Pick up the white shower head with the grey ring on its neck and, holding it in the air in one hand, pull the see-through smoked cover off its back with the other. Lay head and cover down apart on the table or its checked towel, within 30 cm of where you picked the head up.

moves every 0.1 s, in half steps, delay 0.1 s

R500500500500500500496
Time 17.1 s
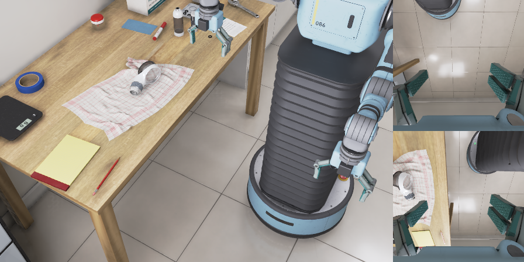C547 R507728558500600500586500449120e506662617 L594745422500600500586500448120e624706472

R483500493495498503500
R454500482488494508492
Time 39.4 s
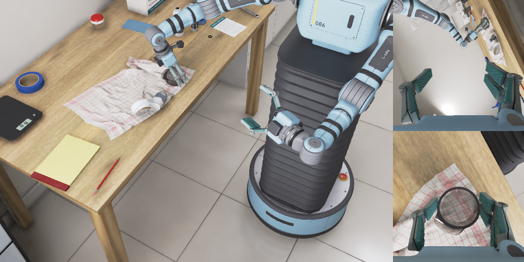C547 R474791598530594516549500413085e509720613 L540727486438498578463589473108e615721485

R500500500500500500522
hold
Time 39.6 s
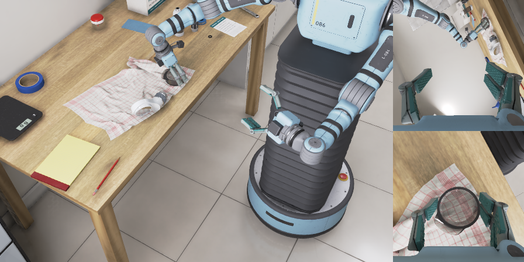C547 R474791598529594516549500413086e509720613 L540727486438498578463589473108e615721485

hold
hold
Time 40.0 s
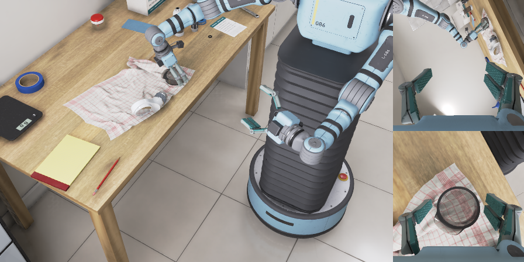C547 R474791598530594516549500413108e509720613 L540727486438498578463589473108e615721485

R496470497
R493448495
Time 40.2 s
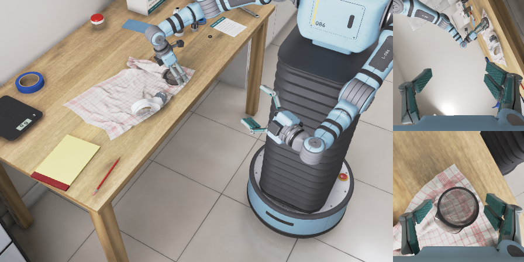C547 R474789598529594517549500413108e509720614 L540727486438498578463589473108e615721485

R491430494
R489422494
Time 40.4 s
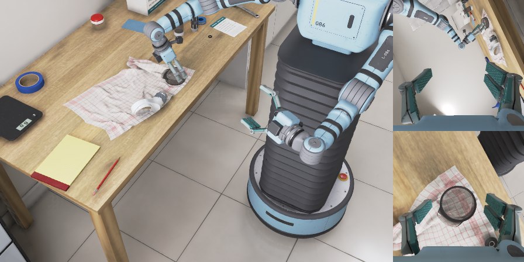C547 R473783597529594517549500413108e508716615 L540727486438498578463589473108e615721485

R490428496
R492446497
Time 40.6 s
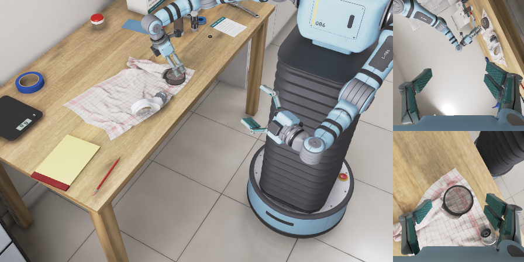C547 R472775596529594517549500413108e506711617 L540727486438498578463589473108e615721485

R496466497
R498484498
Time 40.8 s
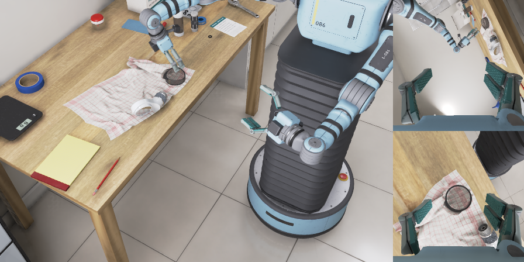C547 R471770596529594517549500413108e505707617 L540727486438498578463589473108e615721485

R500494500
hold
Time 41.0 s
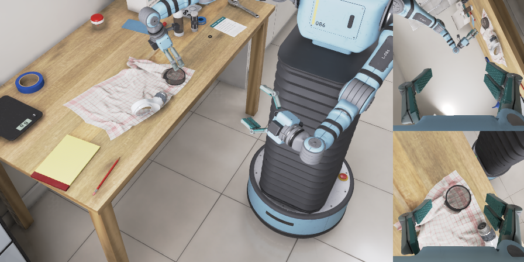C547 R471769596529594516549500413108e505706617 L540727486438498578463589473108e615721485

hold
R502500500
hold
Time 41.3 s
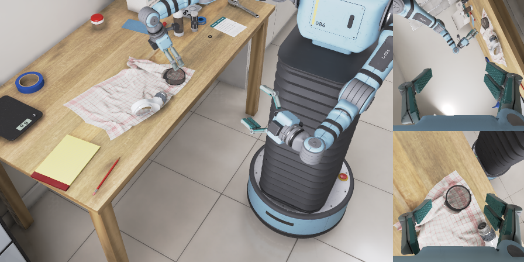C547 R471769596530594516549500413108e505706617 L540727486438498578463589473108e615721485

hold
hold
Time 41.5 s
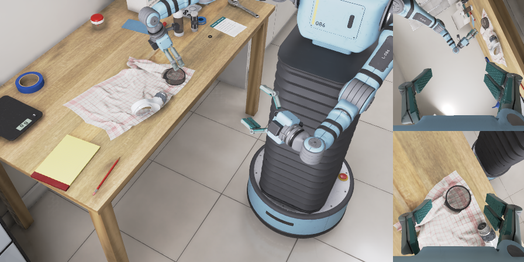C547 R471769596530594516549500413108e505706617 L540727486438498578463589473108e615721485

hold
hold
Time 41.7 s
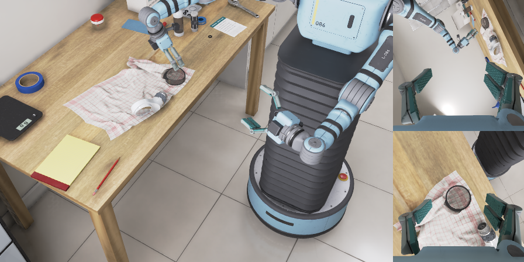C547 R471769596530594516549500413108e505706617 L540727486438498578463589473108e615721485

hold
hold
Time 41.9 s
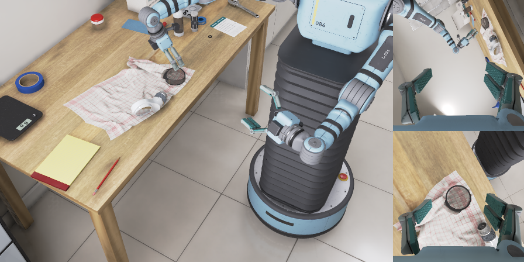C547 R471769596530594516549500413108e505706617 L540727486438498578463589473108e615721485

hold
hold
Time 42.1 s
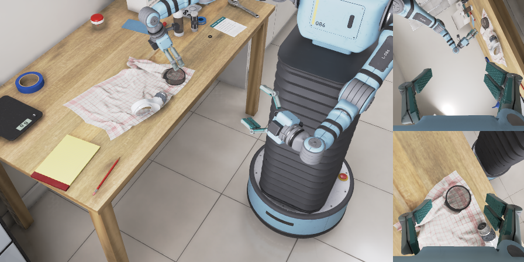C547 R471769596530594516549500413108e505706617 L540727486438498578463589473108e615721485

done
